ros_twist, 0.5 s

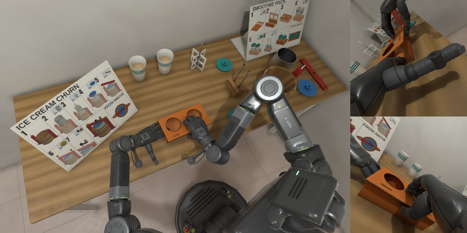R 484 -49 67, 46 -9 -88, 87 -17 47, 39, tips 15 20 124, 21 73 126, 3 75 126, -12 74 122, -27 76 109. L 546 100 -18, 0 -24 -97, 9 97 -24, 96, tips 123 -11 37, 24 -128 112, 3 -137 116, -15 -128 113, -41 -122 85. Base. Camera 286 268 949, 29 -31 -90, -62 -78 8

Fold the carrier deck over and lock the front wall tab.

right_twist: {linear: {x: 0.000, y: 0.000, z: -0.008}, angular: {x: 0.00, y: 0.00, z: 0.00}}
right_gripper: {position: 0.037}
right_thumb: {thumb_x: 0.000, thumb_y: 0.000, thumb_z: 0.000}
right_index: {index_x: 0.000, index_y: 0.000, index_z: 0.000}
right_middle: {middle_x: 0.000, middle_y: -0.003, middle_z: 0.000}
right_ring: {ring_x: 0.000, ring_y: 0.000, ring_z: 0.000}
right_little: {little_x: 0.000, little_y: 0.000, little_z: 0.000}
left_twist: {linear: {x: 0.000, y: 0.000, z: 0.000}, angular: {x: 0.00, y: 0.00, z: 0.00}}
left_gripper: {position: 0.091}
left_thumb: {thumb_x: 0.000, thumb_y: 0.000, thumb_z: 0.000}
left_index: {index_x: -0.003, index_y: -0.008, index_z: -0.007}
left_middle: {middle_x: 0.002, middle_y: -0.003, middle_z: -0.003}
left_ring: {ring_x: -0.003, ring_y: -0.003, ring_z: -0.006}
left_little: {little_x: 0.006, little_y: -0.005, little_z: -0.006}
cmd_vel: {linear: {x: 0.000, y: 0.000}, angular: {z: 0.000}}
